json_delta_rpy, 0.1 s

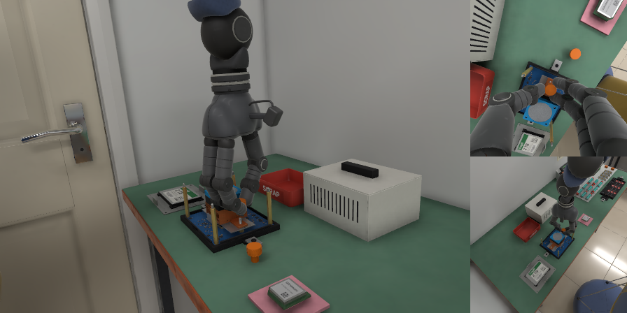R 554 31 68, 0 1 -100, -90 -44 0, 9, tips 0 -17 176, 15 16 178, -15 13 177. Camera 363 -451 277, 35 90 -25, 92 -38 -8

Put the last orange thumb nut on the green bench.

{"arm": {"position": {"x": 1.5, "y": -0.1, "z": 16.5}, "rotation": {"roll": -0.4, "pitch": -0.1, "yaw": 0.5}, "grip": 0.00}}
